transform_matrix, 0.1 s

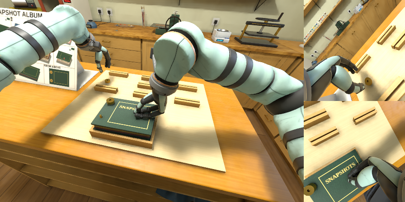R 491 -30 78, 12 78 -62, -9 -61 -78, 0, tips 13 34 104, 20 41 105, 5 37 103. L 768 96 90, -1 0 -100, -91 41 1, 37, tips 12 -15 104, 19 -63 106, 5 -64 106. Base. Head -10 23. Camera 254 -16 335, 73 -16 -66, -17 -98 6
right matrix: 0.989 -0.091 0.119 0.491 -0.150 -0.613 0.776 -0.030 0.003 -0.785 -0.620 0.078; gripper: 0.000; thumb: 0.013 0.034 0.104; index: 0.020 0.041 0.105; middle: 0.005 0.037 0.103
left matrix: -0.406 -0.914 -0.008 0.768 -0.914 0.406 0.001 0.096 0.002 0.008 -1.000 0.090; gripper: 0.037; thumb: 0.012 -0.015 0.104; index: 0.019 -0.063 0.106; middle: 0.005 -0.064 0.106
base: 0.000 0.000 0.000
head: -0.176 0.403

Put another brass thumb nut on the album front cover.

right matrix: 0.989 -0.090 0.119 0.492 -0.149 -0.608 0.780 -0.031 0.002 -0.789 -0.614 0.076; thumb: 0.013 0.038 0.103; index: 0.019 0.039 0.104; middle: 0.005 0.041 0.105
left matrix: -0.358 -0.934 0.000 0.776 -0.934 0.358 0.000 0.096 0.000 0.000 -1.000 0.067; gripper: 0.036; middle: 0.005 -0.063 0.106
head: -0.175 0.403
